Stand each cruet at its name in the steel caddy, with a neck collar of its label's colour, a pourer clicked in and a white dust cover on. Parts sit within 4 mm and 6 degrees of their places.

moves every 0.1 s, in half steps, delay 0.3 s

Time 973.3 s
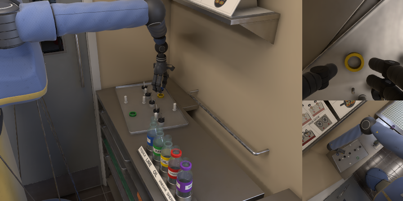C530 R511709656500600500450500413049t500464677i515535678m485535678e496570561

R492530500
R492542500
R496538501t500504500i500496500m500496500
R497532500t500505500i500495500
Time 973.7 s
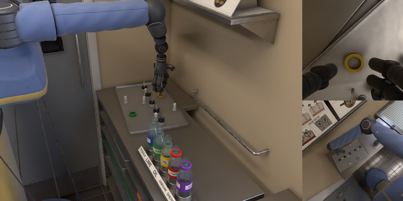C530 R511710656500600500450500413049t500464677i515535678m485535678e496571560

R497522500t500505500i500495500m500496500
R499510501t500505500i500495500m500496500
Rt500505500i500495500m500496500
Rt500505500i500495500m500496500
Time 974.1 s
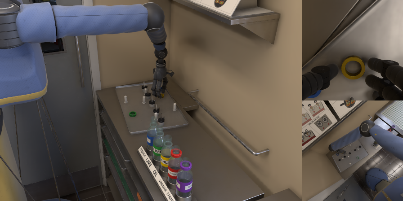C530 R510719656500600500450500413043t500467677i515533678m485532678e495577562

Rt500501500i500499500m500496500
Rt500502499i500499500m500499500
Rt500507498i500495499m500497499
Rt500511497i500492498m500493498
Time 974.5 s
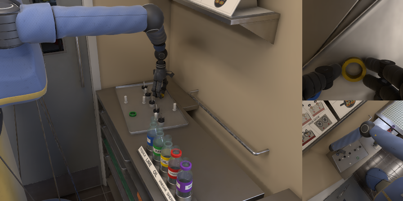C530 R511720656500600500450500413035t500471677i515529678m485528678e495578562

Rt500512497i500491498m500492498
R497502500500498500500i500490498m500491498
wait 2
R496480499
R496456493e507470493
R497436472500502500500e520450472
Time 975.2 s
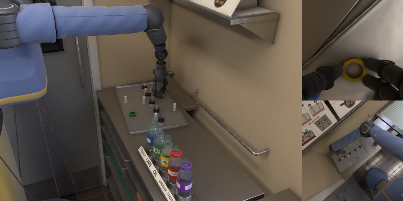C530 R511720656500600500451500413032t500473676i515528678m485527678e495578562

R498430445
R501434419500502500500
R500442404500502500500
R499450395499502501500
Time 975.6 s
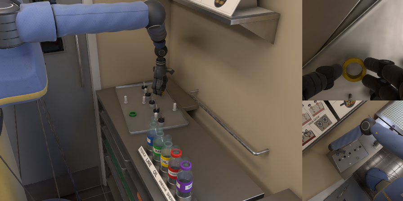C530 R510713654500600500450500413032t500472677i515527678m485527678e497571559

R501456397499502501500
R499460395497504503500
R499460393
R499460393499502501500e518464400
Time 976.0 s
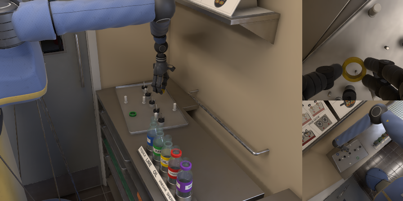C530 R511700635501600501449501414032t500472677i515527678m485527678e506560539

R499460395499502501500e514464398
R499460393e509466397
R499462393499502501500e505470398
R499462393499504501500e501470394
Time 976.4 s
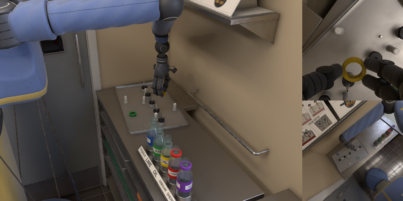C530 R512693613501600501447501415032t500472677i515527678m485527678e511552517

R499460395e495470400
R501460394
R501460397499502501500
R499460395
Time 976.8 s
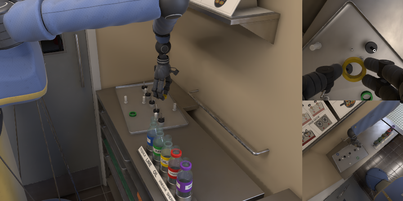C530 R512685590501600501446501416032t500472677i515527678m485527678e512544495

R499460393499502501500
R499462395499504501500e473474394
R501462394
R499464395497502500500
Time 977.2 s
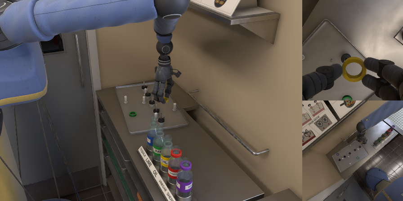C530 R513677568501600501445501417032t500472677i515527678m485527678e509538472

R499470393497502500500
R499476393499502501500e456496394
R501480391499502501500e451500396
R499486390e449508396
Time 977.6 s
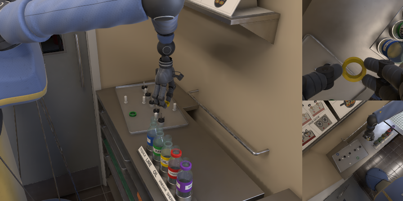C530 R513669545501600501443501418032t500472677i515527678m485527678e502534448

R499490390497504500500e446514398
R498498388e443522401
R499502393e440528404
R500506401499502501500e442548408
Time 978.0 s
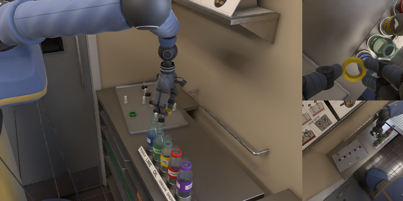C530 R514665522500600501442501418032t500472677i515527678m485527678e491534425

R500508412e444554417
R500510429e456540439
R498508451e469522461
R498502476e484512482
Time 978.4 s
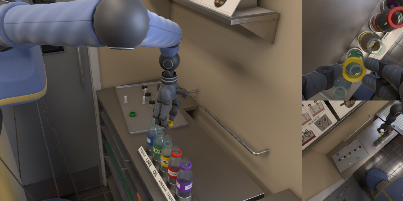C530 R514666499500600501441501420032t500472677i515527678m485527678e479540405

R497498494499502499500e494506494
Re499502499
R496496501499500499500
hold
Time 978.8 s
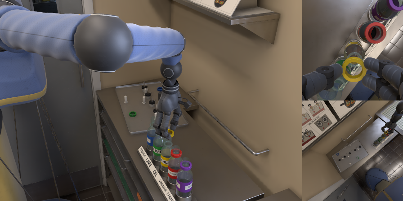C530 R515668488500600501440500420032t500472677i515527678m485527678e472545396

hold
R496498501500500497500
R493500501500500494500
R494502500
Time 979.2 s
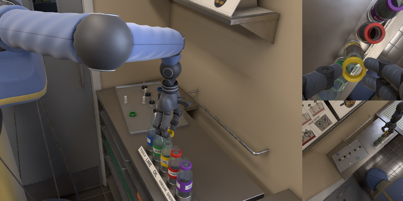C530 R515668487500600500440500420032t500472677i515527678m485527678e471545396

R497504500
R497506500
R496508501
R496508501
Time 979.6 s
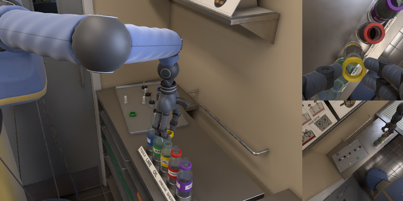C530 R514669487503600500440502420032t500472677i515527678m485527678e471545395

R497508503
R499508501
R497508500
R497508500
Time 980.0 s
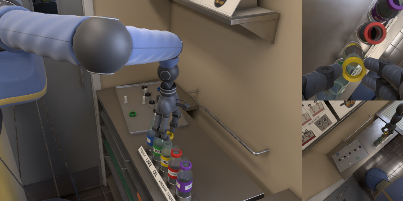C530 R514671487503600500440501420032t500472677i515527678m485527678e471546395

R496508501
R497508503
R497508503e499516496
R497508503e499524496
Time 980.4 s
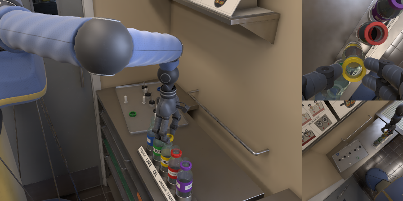C530 R514673487503600500440501420032t500472677i515527678m485527678e472547395

R496510501e496524490
R497508500
R497508500
R497506503
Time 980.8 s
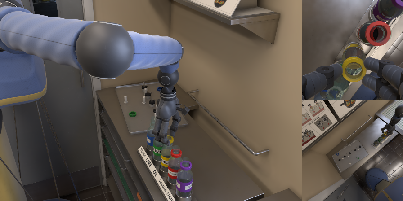C530 R514676487503600500440501420032t500472677i515527678m485527678e472550395

R496504501
R496504501
hold
R497500500
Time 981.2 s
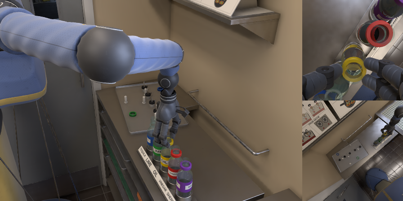C530 R514678487503600500440501420032t500472677i515527678m485527678e472552395

hold
hold
hold
R497498503t500510497i500492498m500494499
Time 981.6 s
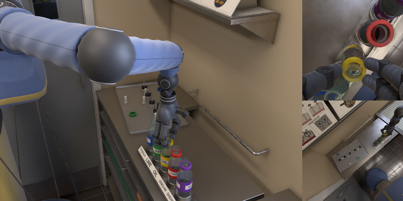C530 R514679487503600500440502420032t500472677i515527678m485527678e472552395

R497496503t500504499i500497499m500497499
Rt500499500i500501500m500501500
Rt500498500i500502500m500502500
Rt500497500i500503500m500503500
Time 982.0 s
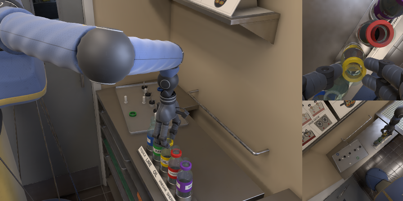C530 R514679487503600500440502420032t500472677i515527678m485527678e472552395

Rt500496500i500504500m500504500
Rt500494500i500505500m500506500
Ri500504500
hold
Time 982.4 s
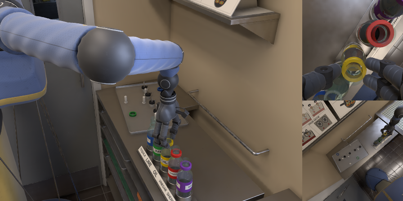C530 R514679487503600500440502420037t500470677i515530678m485529678e473552395

hold
hold
R496496501
hold
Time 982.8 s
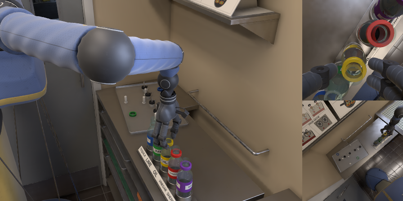C530 R514679487503600500440502420049t500464677i515535678m485535678e472552395

R497496503
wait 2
R496474501
R494450506
R489438526500496500500
R478444551500492500500
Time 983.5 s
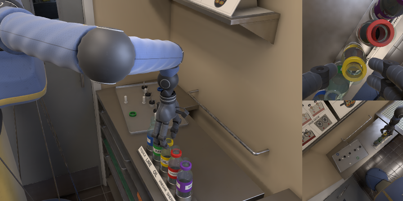C530 R514678487503600500440501420049t500464677i515535678m485535678e473552396

R469458579499490501500e540466548
R464472596499488501500
R459480606499488501500
R457484606499488501500
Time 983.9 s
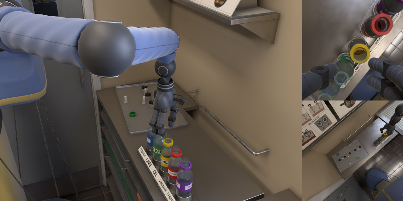C530 R511667494503600501443502418049t500464677i515535678m485535678e473548397

R455486605500488500500e556478586
R455490605501488501500e553480592
R455498605501488501500e551490593
R457508606501486501500e550498600
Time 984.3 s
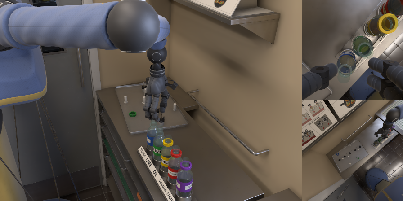C530 R503664516502600499450501413049t500464677i515535678m485535678e486542414

R458516605501486501500e547504603
R459524601501488501500e543514604
R459534598501488501500e540522602
R459542598501488501500e536530609
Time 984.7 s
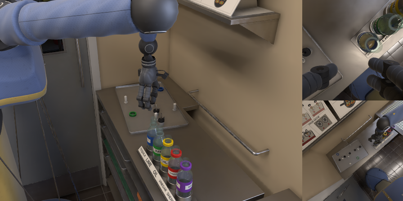C530 R495665538502600499458500409049t500464677i515535678m485535678e498538436

R462548592500488500500e532536605
R462554589501488499500e527544597
R464560588503488500500e522548597
R465564584501488501500
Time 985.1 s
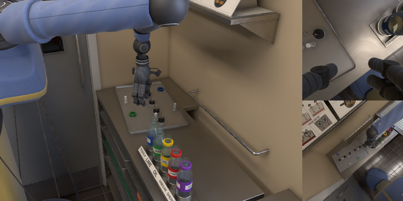C530 R487673558501600499466499406049t500464677i515535678m485535678e507541460

R465568581500486500500
R465568581501486499500
R466568582503488500500
R468566581503488500500e498556588
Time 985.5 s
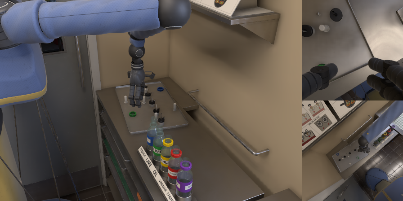C530 R480686576500600499475499403049t500464677i515535678m485535678e512550484

R471560572501490499500e495548582
R472552565501490499500e493544569
R479540552
R483530537
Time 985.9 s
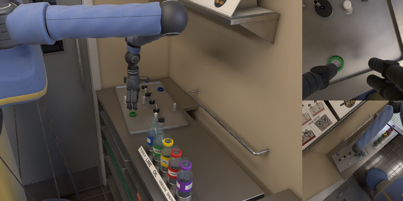C530 R473701593500600499484499401049t500464677i515535678m485535678e513562505

R490514518
hold
R499498501
hold
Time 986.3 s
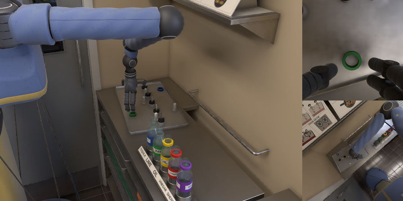C530 R469709603500600500487500401049t500464677i515535678m485535678e511569518

hold
hold
R497514500
R497530500
R500540500
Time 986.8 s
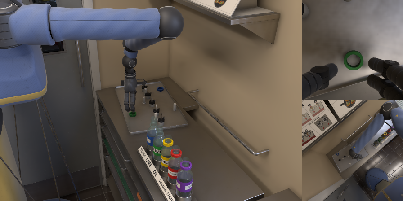C530 R469709603500600500487500401049t500464677i515535678m485535678e511570518

R500538500t500505500i500495500m500496500
R500534500m500495500
R497524500t500505500i500495500
Rt500505500i500495500m500495500
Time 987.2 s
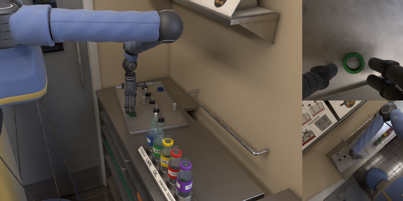C530 R469714603500600500487500401049t500464677i515535678m485535678e511574519

R497504500t500505500i500495500m500496500
Rt500505500i500495500m500496500
Rt500501500i500499500m500496500
Rm500495500
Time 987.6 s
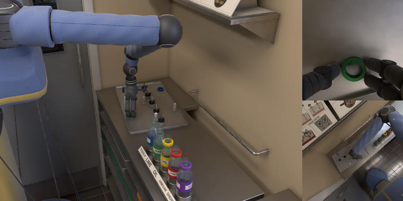C530 R470719603500600500487500401038t500469677i515530678m485530678e510578519

Rt500504499i500497499m500499500
Rt500509498i500494499m500496499
Rt500514496i500491498m500493498
Ri500490498m500492498
Ri500490497
R497500500m500491497
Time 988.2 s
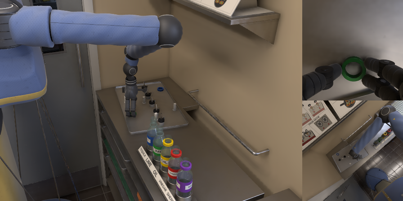C530 R470719603500600500487500401033t500472677i515528678m485526678e510578519

R497480500
R497454497500502500500e503466494
R501422490500506500500
R504404479500510500500
R511402460499514501500
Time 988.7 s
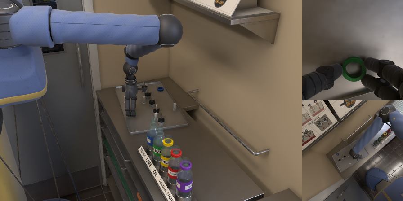C530 R470717603500600500487500401032t500472676i515527678m485526677e511577519

R518406442499514501500
R527416425499514501500e505438407
R531426415500514500500e501444394
R534436409499514501500e497452387
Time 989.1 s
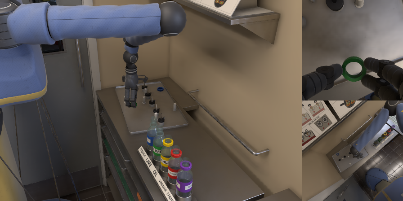C530 R472698596500600501479501402032t500472676i515527678m485526677e512565511

R532444405499514501500e491460384
R535448402497514500500
R535452402497514500500
R538454399499516501500
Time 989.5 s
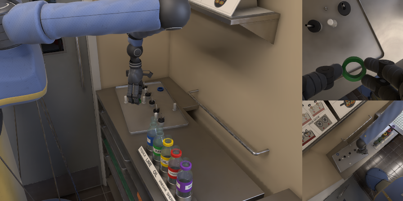C530 R479684578500600501470501405032t500472676i515527678m485526677e513552489

R535456399499514501500e468478373
R536458398499514501500e461476377
R536462398499514499500e456480380
R538468397499516499500e450488377
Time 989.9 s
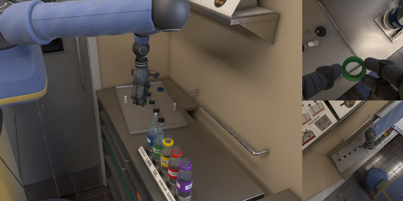C530 R487674557500600501459501409032t500472676i515527678m485526677e508546463

R538472394497514500500
R538480394499514501500
R538488394497514500500
R533498401497514500500e446512410
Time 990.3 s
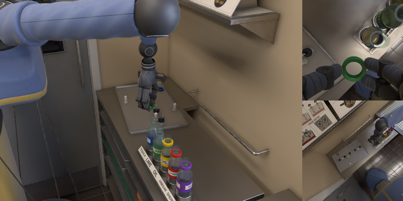C530 R495667535500600501450501413032t500472676i515527678m485526677e499541438

R531506415499512499500
R525510435
R515510453499504499500
R507506476
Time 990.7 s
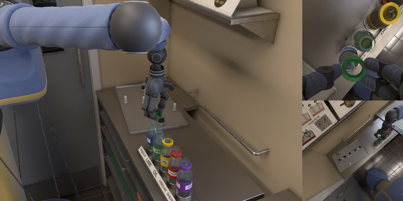C530 R504666513500600501442500419032t500472676i515527678m485526677e487543415

hold
hold
hold
R496496501499500499500
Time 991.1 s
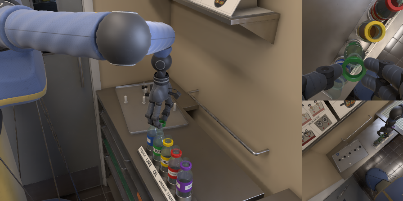C530 R507668504500600501440501420032t500472676i515527678m485526677e481546406

R492498500499500496500
R490500501499500493500
R492502503
R494506503
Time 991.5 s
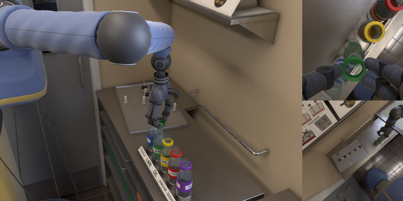C530 R507668505501600500440500420032t500472676i515527678m485526677e481546406

R497508503
R499508501
R497508500
R496510501
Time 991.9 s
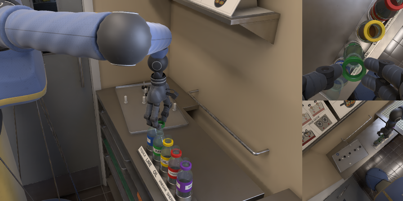C530 R506669505504600499440502420032t500472676i515527678m485526677e481547406

R496510501
R497508503
R499508501
R499508501
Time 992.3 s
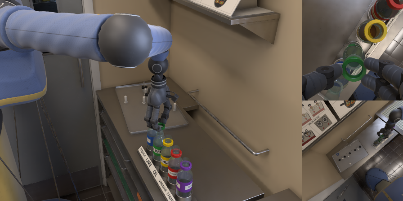C530 R506672505503600499440502420032t500472676i515527678m485526677e482548407

R496508501e500502500
R496508501
R496508501
R497510500
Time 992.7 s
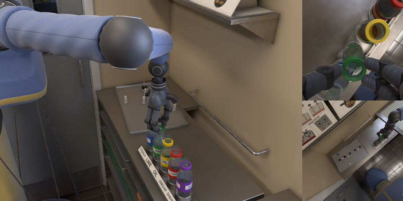C530 R506674505503600499440502420032t500472676i515527678m485526677e482549407

R499508501
R499508501
R497506503
R496504501
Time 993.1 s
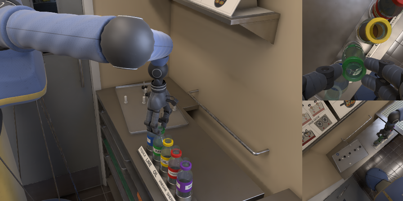C530 R506677504503600499440502420032t500472676i515527678m485526677e483549408

R496502501
R496502501
hold
hold
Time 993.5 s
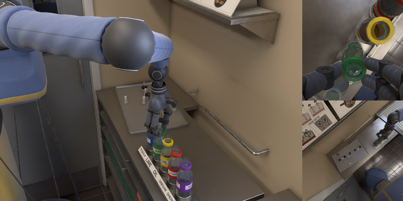C530 R506679505503600499440502420032t500472676i515527678m485526677e483550408

Rt500509497i500492498m500494499
R497496500t500503499i500497499m500498499
Rt500499500i500501500m500501500
R497496503t500498500i500502500m500502500
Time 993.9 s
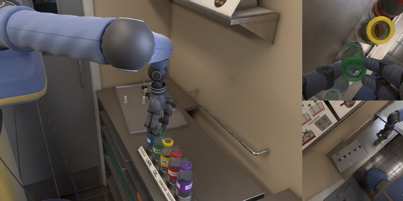C530 R506679505504600500440502420032t500472676i515527678m485526677e483551408

Rt500497500i500503500m500503500
Rt500496500i500504500m500504500
Rt500494500i500506500m500506500
Ri500504500m500505500
